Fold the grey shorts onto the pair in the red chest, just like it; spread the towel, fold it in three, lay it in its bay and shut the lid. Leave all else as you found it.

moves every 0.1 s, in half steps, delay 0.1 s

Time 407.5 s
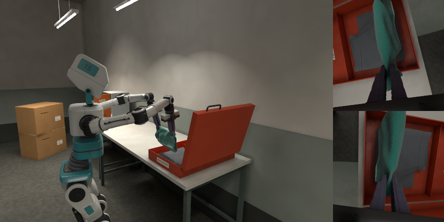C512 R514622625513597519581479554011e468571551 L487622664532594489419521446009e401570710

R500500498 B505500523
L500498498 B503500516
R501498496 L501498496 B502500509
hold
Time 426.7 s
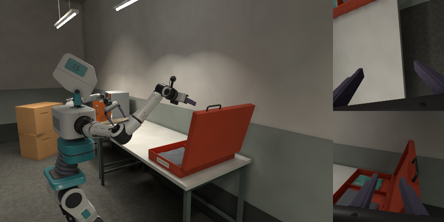C512 R542555566565534568569511428052e447583497 L395621715546588510431543442126e291578714

R548502440519520508500 L468502510
R540502453515516505500 L474502507
R529502467509512504500 L481504504500502502500
R516502483
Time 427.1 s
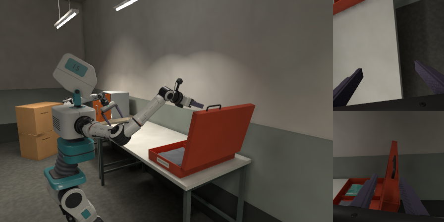C512 R550555555571530563559523423052e447583496 L389622716545589510430542442126e285580712

L498500502
R500500500500502500500
hold
hold
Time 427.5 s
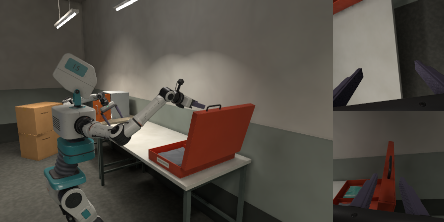C512 R551555554572530562558523422052e447583496 L388622717545589510430542442126e285580712

hold
hold
R500502502
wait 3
R511502506500500500497
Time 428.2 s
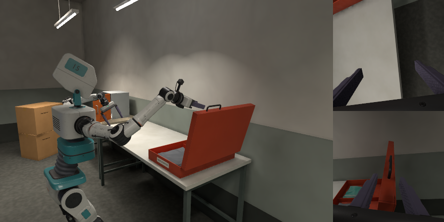C512 R551556555572530562558523422052e447583496 L388622717545589510430542442126e285580712

R524506513500500502495
R535508521e516486523
R538510524502500500497e514484521
R534508523e514488521
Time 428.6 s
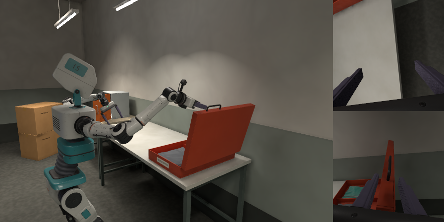C512 R557557558572531563558524422044e450581501 L388622717545589510430542442126e285580712

R530510522502500500497e518490524
R528510522e519492526
R526508521500500500497
R523510519
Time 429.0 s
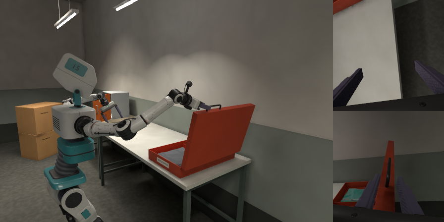C512 R564559563571530563558525423038e454579506 L388622717545589510430542442126e285580712

R519508516
R516508513
R510504510
hold
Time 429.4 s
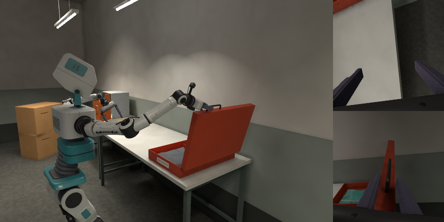C512 R568561567571530563558524423038e456578510 L388622717545589510430542442126e285580712

R500500500500500500497
R500500500500500500480
hold
hold
